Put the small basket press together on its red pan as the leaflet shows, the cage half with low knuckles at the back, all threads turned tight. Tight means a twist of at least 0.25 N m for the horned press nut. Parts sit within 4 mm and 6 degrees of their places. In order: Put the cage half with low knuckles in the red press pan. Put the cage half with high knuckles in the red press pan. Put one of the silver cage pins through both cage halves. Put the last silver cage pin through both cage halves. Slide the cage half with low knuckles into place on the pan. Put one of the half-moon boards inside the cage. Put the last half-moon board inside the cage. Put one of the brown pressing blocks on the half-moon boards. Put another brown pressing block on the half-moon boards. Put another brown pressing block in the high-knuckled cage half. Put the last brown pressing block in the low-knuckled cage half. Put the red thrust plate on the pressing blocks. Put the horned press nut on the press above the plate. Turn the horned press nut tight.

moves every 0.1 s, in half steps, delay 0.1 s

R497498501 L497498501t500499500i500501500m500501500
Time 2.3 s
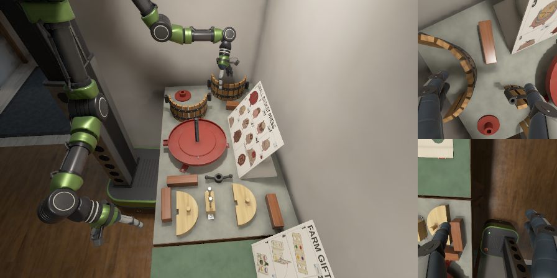C551 R422690303507600496402506479126t500425646i512574647m488574647e394630387 L524690511512599490457496410126t500575645i512426647m488426647e440620520

L500500504502496501500t500491500i500509500m500509500
L503502508503492503500t500488500i500512500m500512500
L510506517508482507500t500489500i500511500m500511500
L519510527513470510500t500489500i500511500m500511500
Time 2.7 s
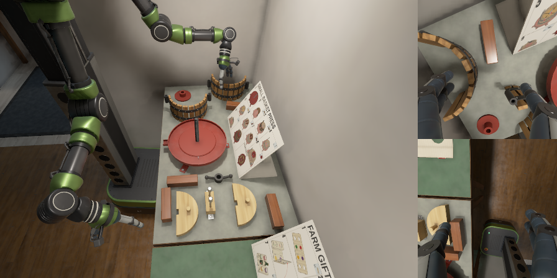C551 R422690303507600496402505479126t500425646i512574647m488574647e394630387 L525691512510599492462497408110t500564646i512437647m488437647e441620520

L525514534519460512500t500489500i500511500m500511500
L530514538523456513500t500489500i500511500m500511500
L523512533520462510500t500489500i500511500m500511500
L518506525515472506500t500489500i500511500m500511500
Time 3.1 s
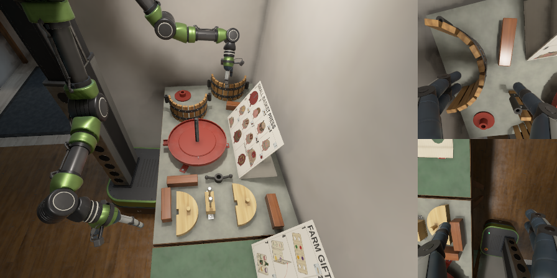C551 R422690303506600496402505479126t500425646i512574647m488574647e394630387 L529693518503600506485506401085t500552646i512449647m488449647e447617520

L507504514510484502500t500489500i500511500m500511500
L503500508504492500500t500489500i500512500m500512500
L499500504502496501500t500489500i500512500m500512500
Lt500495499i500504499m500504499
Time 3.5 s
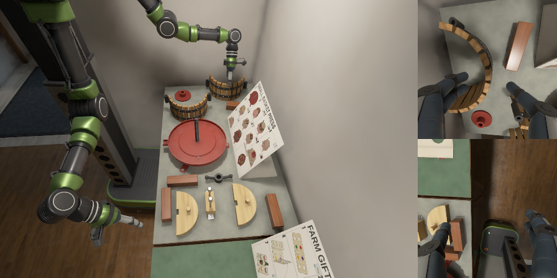C551 R422690303507600496402505479126t500425646i512574647m488574647e394630387 L531694520501599510493510401059t500539646i512463647m488463647e448616520

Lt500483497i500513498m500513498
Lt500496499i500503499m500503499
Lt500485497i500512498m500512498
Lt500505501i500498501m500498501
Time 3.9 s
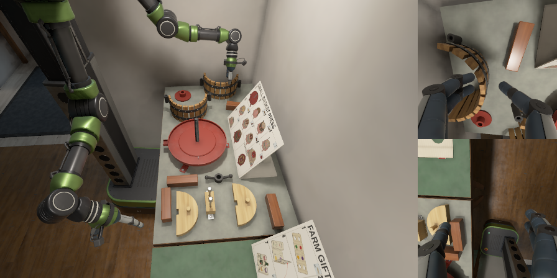C551 R422690303506600496402505479126t500425646i512574647m488574647e394630387 L531694520501599511493511401041t500529644i512471646m488471646e448616520

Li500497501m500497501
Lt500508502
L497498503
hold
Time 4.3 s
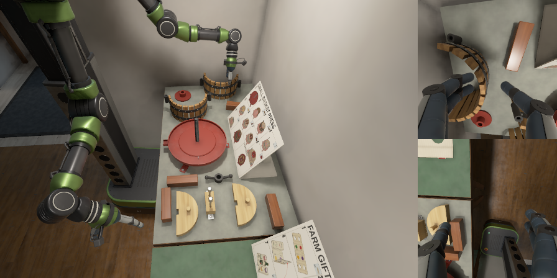C551 R422690303507600496402505479126t500425646i512574647m488574647e394630387 L531694520501599511493511401048t500533645i512468646m488468646e448616520

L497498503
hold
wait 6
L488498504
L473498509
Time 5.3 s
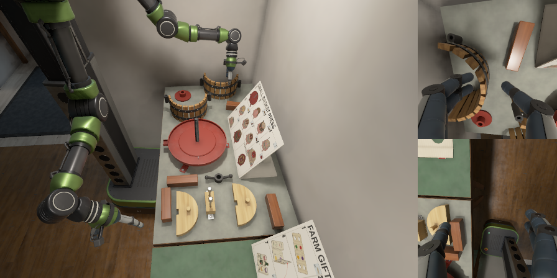C551 R422690303506600496402505479126t500425646i512574647m488574647e394630387 L530694520501599511493511401048t500533646i512468646m488468646e448616520

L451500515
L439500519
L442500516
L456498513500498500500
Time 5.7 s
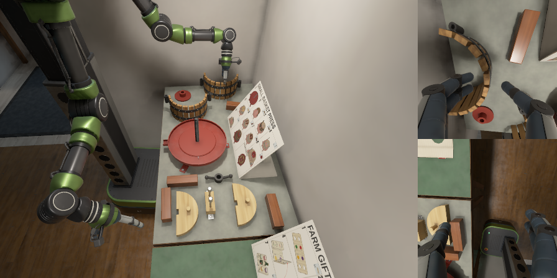C551 R422690303507600496402506479126t500425646i512574647m488574647e394630387 L520694523501599510493510401048t500533646i512468646m488468646e438622520

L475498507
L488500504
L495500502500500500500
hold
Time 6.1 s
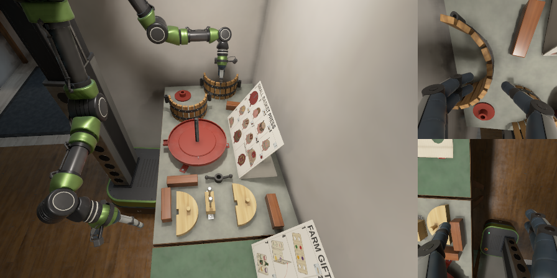C551 R422690303506600496402505479126t500425646i512574647m488574647e394630387 L518694524501599510494511401048t500533646i512468646m488468646e435623520

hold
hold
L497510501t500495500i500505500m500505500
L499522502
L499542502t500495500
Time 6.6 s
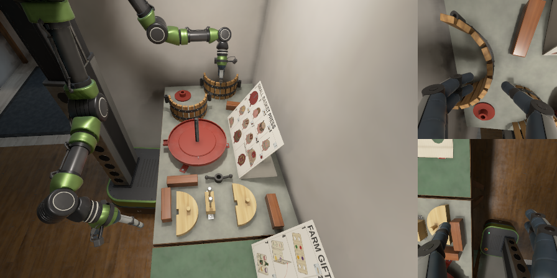C551 R422690303507600496402506479126t500425646i512574647m488574647e394630387 L518695524501599510494511401045t500531646i512470646m488470646e435623520

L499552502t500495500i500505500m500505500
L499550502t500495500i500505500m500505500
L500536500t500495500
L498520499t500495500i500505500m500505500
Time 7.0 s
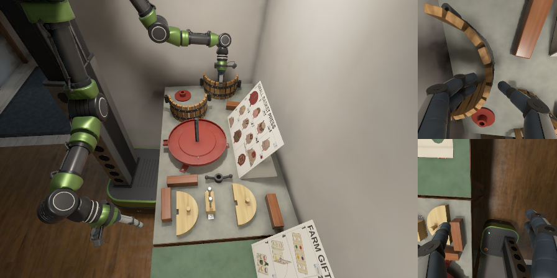C551 R422690303506600496402505479126t500425646i512574647m488574647e394630387 L519704524501599511494511401032t500525646i512476646m488476646e438622521

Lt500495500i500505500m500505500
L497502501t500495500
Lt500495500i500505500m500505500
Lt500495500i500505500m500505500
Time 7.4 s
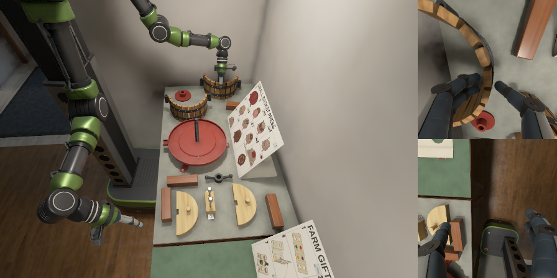C551 R422690303507600496402505479126t500425646i512574647m488574647e394630387 L518705524501599511494511401021t500519646i512481646m488481646e438622521

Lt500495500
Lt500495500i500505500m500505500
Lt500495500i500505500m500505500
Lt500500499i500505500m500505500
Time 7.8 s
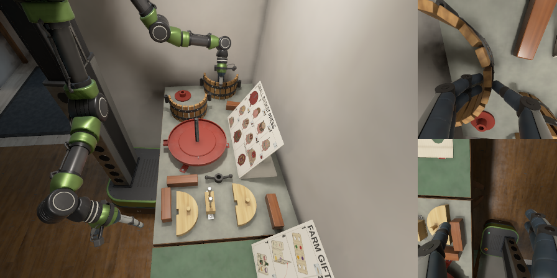C551 R422690303507600496402505479126t500425646i512574647m488574647e394630387 L518705524501599510494510401012t500515646i512485646m488485646e438622521

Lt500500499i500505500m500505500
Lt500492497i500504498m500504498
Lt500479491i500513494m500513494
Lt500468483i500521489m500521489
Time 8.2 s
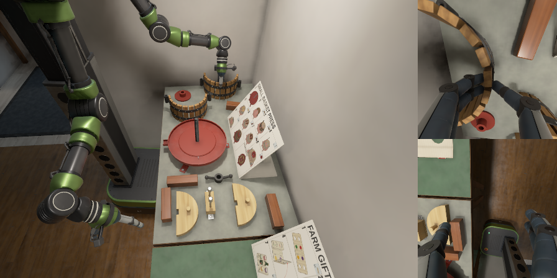C551 R422690303507600496402505479126t500425646i512574647m488574647e394630387 L518705524501599510494511401009t500514645i512488647m488488647e438622521

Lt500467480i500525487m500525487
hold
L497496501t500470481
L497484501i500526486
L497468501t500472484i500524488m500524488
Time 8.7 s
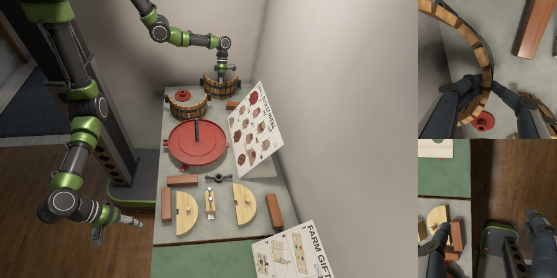C551 R422690303506600496402505479126t500425646i512574647m488574647e394630387 L518705524501599511494511401006t500511644i512488646m488488646e438622521

L494436498501504496500t500477488i500520491m500519491
L490408492503510493500i500520490m500520490
L478390480507522483500t500475486i500524487m500523488
L466388471510536476500t500473484i500527485m500526486
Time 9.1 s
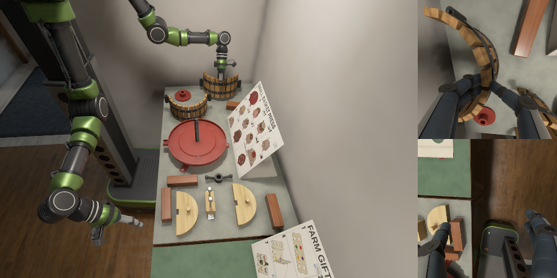C551 R422690303506600496402505479126t500425646i512574647m488574647e394630387 L518694523504599511490511401006t500510644i512487647m488488647e431625519

L454406464515546469500t500472483i500528484m500527485
L453426462517550468500
L452450459522550468500
L454464460523550468500
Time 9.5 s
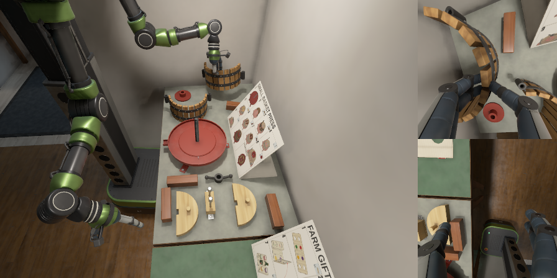C551 R422690303507600496402505479126t500425646i512574647m488574647e394630387 L511679517526595515467523408005t500510644i512487647m488488647e415629515

L454474460525552469500
L455480461526552472500
L456482459528552474500
L458484459529552477500
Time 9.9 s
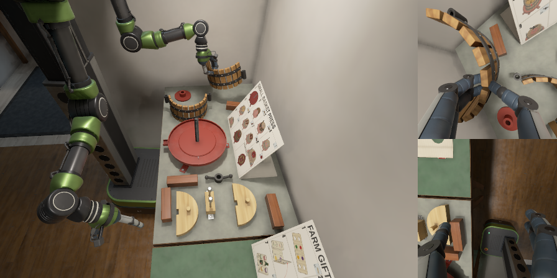C551 R422690303506600496402505479126t500425646i512574647m488574647e394630387 L503674509550585517445546430005t500510644i512487647m488488647e399631513

L462486461530554480500t500473485i500529484
L465488462531556482500
L468490461529556486500
L470490462530556489500
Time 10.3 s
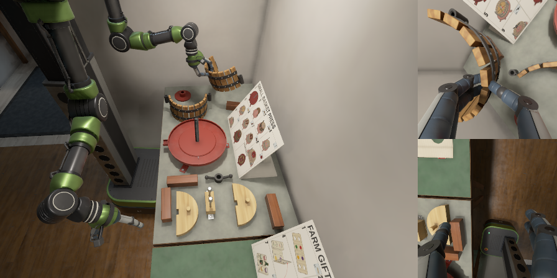C551 R422690303506600496402505479126t500425646i512574647m488574647e394630387 L498672502562577513434561457005t500510644i512487647m488488647e389631515

L473492461532556491500
L476494462531556493500
L478496463530556495500t500474485i500529483m500528484
L480496464529556499500
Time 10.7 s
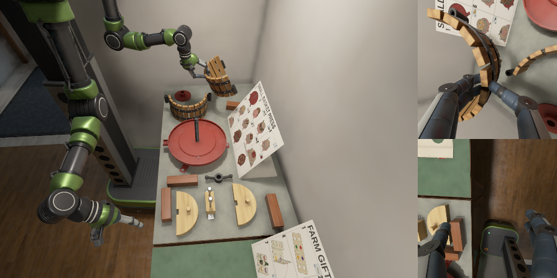C551 R422690303506600496402505479126t500425646i512574647m488574647e394630387 L493671494569572502428569498005t500510644i512487647m488488647e385630517

L482498465530556501500
L486500464529558503500
L488502465526558504500
L490502466526558506500
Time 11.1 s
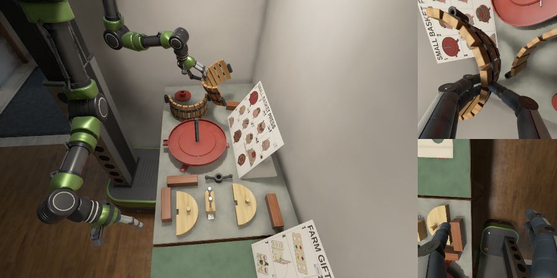C551 R422690303506600496402505479126t500425646i512574647m488574647e394630387 L491671488567574493431566531005t500510644i512487647m488488647e386630518

L490500466526558506500
L490500466524558505500t500474486
L490502466524558505500
L490502466524560505500
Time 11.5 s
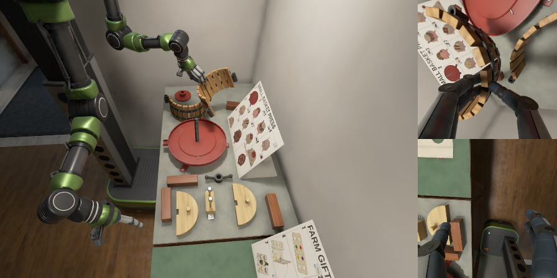C551 R422690303506600496402505479126t500425646i512574647m488574647e394630387 L489672480558579480448554566005t500510644i512487647m488488647e389630518

L492500467524560505500
L493500465521560506500
L490502466521560506500
L491500464519560506500
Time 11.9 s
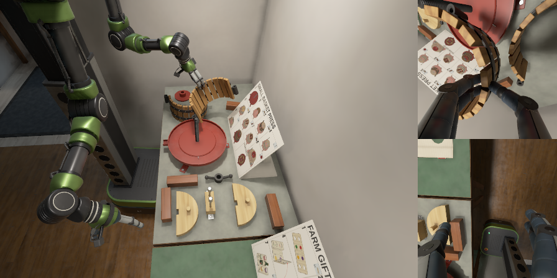C551 R422690303506600496402505479126t500425646i512574647m488574647e394630387 L488673474545585473475541588005t500510644i512487647m488488647e393631516

L491500464519560506500t500475487i500529482m500529483
L493500465519560506500
L495500464517560505500
L498496462517560505500
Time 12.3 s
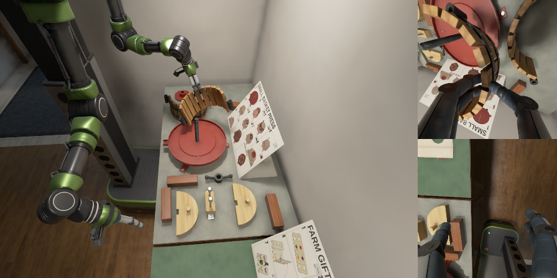C551 R422690303506600496402505479126t500425646i512574647m488574647e394630387 L486674467531590470508529595005t500511644i512488646m488488647e397631514

L500494461517560507500
L504492458516562509500
L510490454516562509500
L517486453514562508500
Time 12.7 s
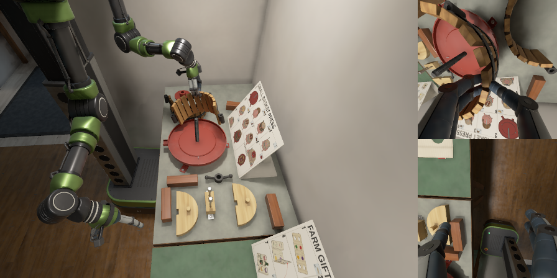C551 R422690303506600496402505479126t500425646i512574647m488574647e394630387 L487674460517594471538521590006t500511644i512488646m488488647e402631510

L522482451513560510500
L527478448513560512500
L535474445512562513500
L544470440510562513500
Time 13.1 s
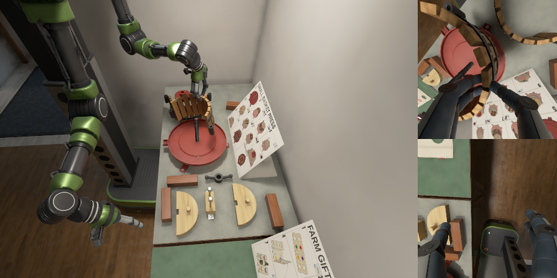C551 R422690302506600496402505479126t500425646i512574647m488574647e394630387 L491671451500597477568517572006t500511644i512488646m488488647e413629502

L553464437507562514500
L562462432507562516500
L569468431506562517500
L571484429504560517500
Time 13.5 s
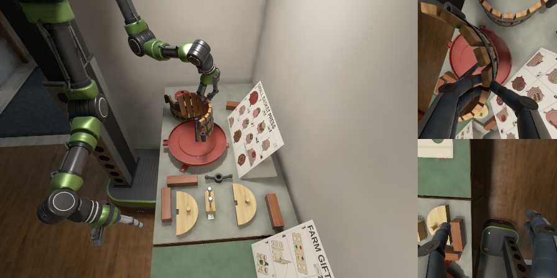C551 R422690302506600496402505479126t500425646i512574647m488574647e394630387 L500666439484598486588521542006t500511644i512488646m488488647e428623490

L567522434502554516500
L560560442500548515500
L542588461500534511500
L523596479498520506500
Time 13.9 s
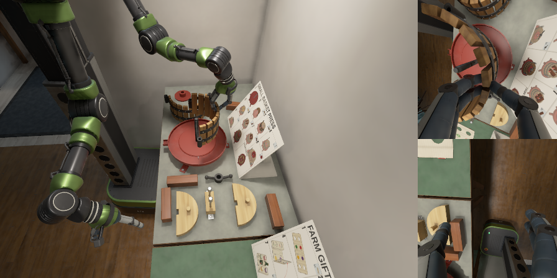C551 R422691302506600496402505479126t500425646i512574647m488574647e394630387 L512672428471596496595530513005t500511644i512488646m488488647e443612479

L507580494497508501500
L499554502t500475487m500529482
L497528503
L497512503
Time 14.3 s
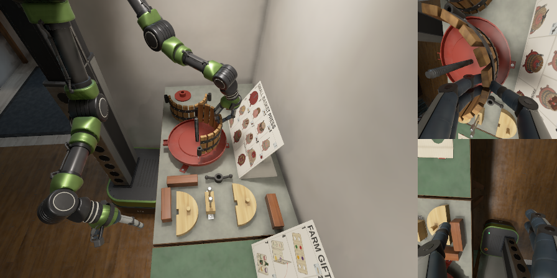C551 R422690303507600496402505479126t500425646i512574647m488574647e394630387 L514686426469595498595531506005t500511644i512488646m488488646e446609477

hold
hold
hold
L497496503501500503500
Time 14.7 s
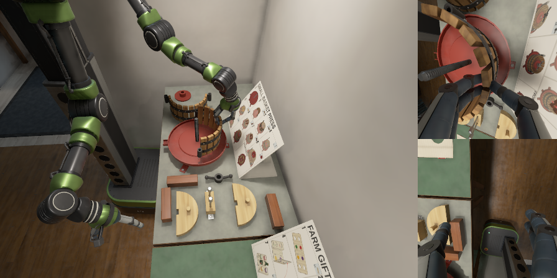C551 R422690302506600496402505479126t500425646i512574647m488574647e394630387 L514686426470595497595530507005t500511644i512488646m488488646e446609477

L497496503
hold
hold
hold
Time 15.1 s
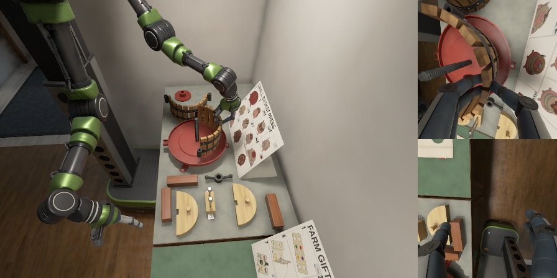C551 R422690302507600496402505479126t500425646i512574647m488574647e394630387 L514687426469595498595531507005t500511644i512488646m488488646e447608477

Lt500476488i500529482
hold
hold
hold
L497498503500502500500
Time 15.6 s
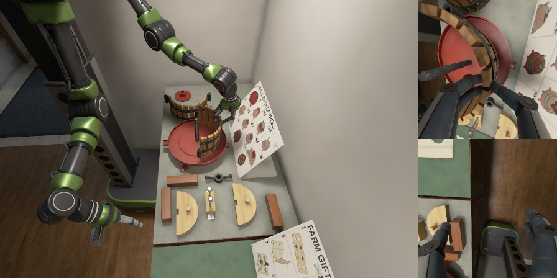C551 R422690303506600496402505479126t500425646i512574647m488574647e394630387 L514687426469595498595531507006t500511644i512488646m488489646e447608477

L497502503500502496500
L495508502499502493500
L493514501497502490500
L492516503
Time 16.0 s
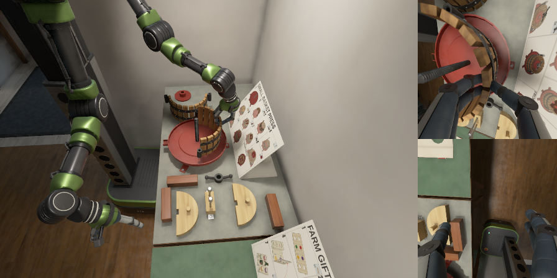C551 R422690302506600496402505479126t500425646i512574647m488574647e394630387 L513688426473596498596527506006t500511644i512488646m488489646e444610477

L495516502500500496500
L497512503
L497508501
hold
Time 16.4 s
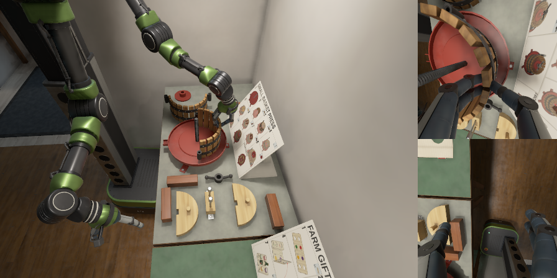C551 R422690303506600496402505479126t500425646i512574647m488574647e394630387 L513691426475597498597525506006t500511644i512488646m488489646e444611478

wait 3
L497498503
L495498502
L491500501500500500500
L489500500
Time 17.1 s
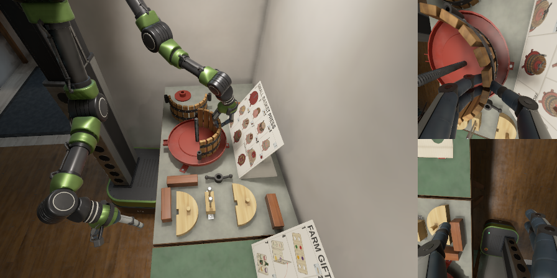C551 R422690303506600496402505479126t500425646i512574647m488574647e394630387 L513692426475597498597525506006t500511644i512488646m488489646e443611478

L489502500
L491502501500500500500
hold
L493502501
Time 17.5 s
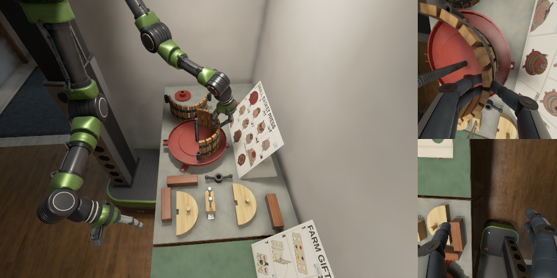C551 R422690303507600496402505479126t500425646i512574647m488574647e394630387 L512692425476597498597524506005t500511644i512488646m488489646e442612478

hold
Lm500529481
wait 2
L497502503500500500500t500487495i500516492m500516492
L497498503t500499500i500500501m500500501
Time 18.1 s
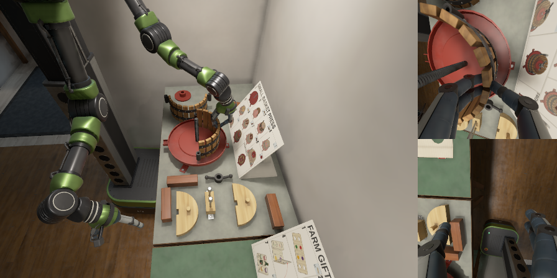C551 R422690303507600496402505479126t500425646i512574647m488574647e394630387 L511692425477597498597523506006t500511644i512488646m488489646e442612478

L497488503t500501500i500499500m500499500
L497474503t500503500i500498500m500498500
L497446503t500503499i500497499m500497499
L496422505499498497500t500507499i500492499m500492499
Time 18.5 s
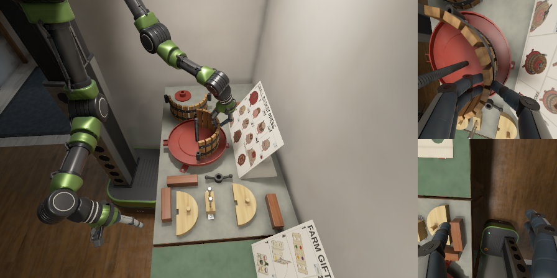C551 R422690302506600496402505479126t500425646i512574647m488574647e394630387 L511688425477597498597524506012t500515645i512486647m488486647e441613479

L486410514494490487500t500518500i500484500m500483500
L472414526491482475500i500484500m500483500
L457444539487472462500
L446476547484464455500m500494500
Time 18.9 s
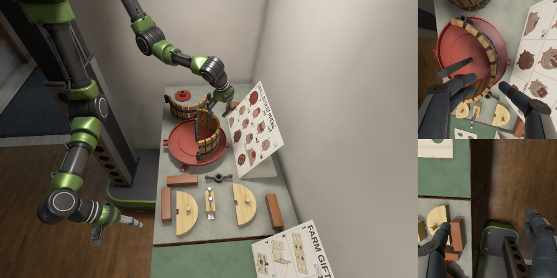C551 R422690302506600496402505479126t500425646i512574647m488574647e394630387 L508674428490599492598511514044t500531645i512470646m488470646e430621486

L438506553478458452500
L434520558476456454500
L426526565475454460500
L419530573477450467500
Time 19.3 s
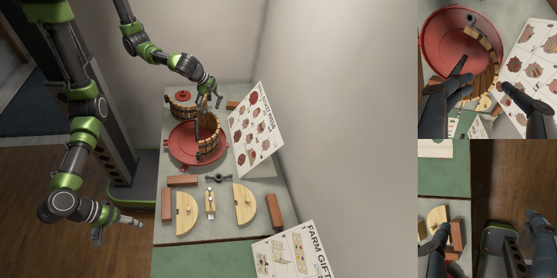C551 R422690303507600496402506479126t500425646i512574647m488574647e394630387 L498676438521596480591489539048t500533645i512468646m488468646e408630503

L412530579478448478500
L408530584482448491500
L407532586487446499500
L410538585491442505500
